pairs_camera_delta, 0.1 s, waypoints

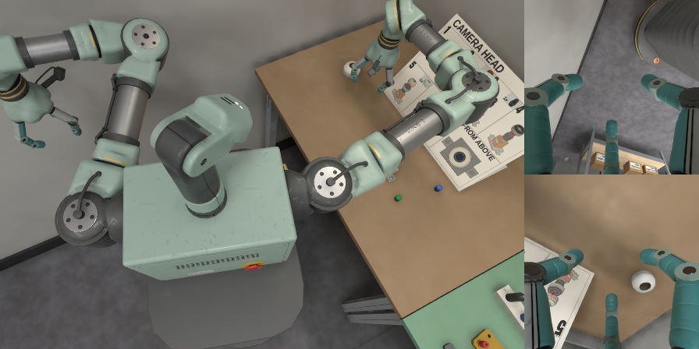R 342 -302 1050, -1 40 92, -50 -80 35, 79, tips 0 -47 146, 41 24 146, -41 24 146. L -496 -110 808, -1 39 92, 99 12 -4, 81, tips 0 49 146, 42 -24 146, -42 -24 146. Base. Camera 1781, 0 -39 -92

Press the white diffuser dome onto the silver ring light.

R: position x=-16 y=-75 z=+72 rotation rx=+0.5 ry=+1.1 rz=+1.7 grip=+1 thumb thumb_x=+0 thumb_y=+0 thumb_z=+0 index index_x=+0 index_y=+0 index_z=+0 middle middle_x=-1 middle_y=+0 middle_z=+0 | L: position x=+1 y=-1 z=+0 grip=+1 thumb thumb_x=+0 thumb_y=+0 thumb_z=+0 index index_x=+0 index_y=+0 index_z=+0 middle middle_x=+0 middle_y=+0 middle_z=+0 | base forward=+0 left=+0 turn_left=+0.0
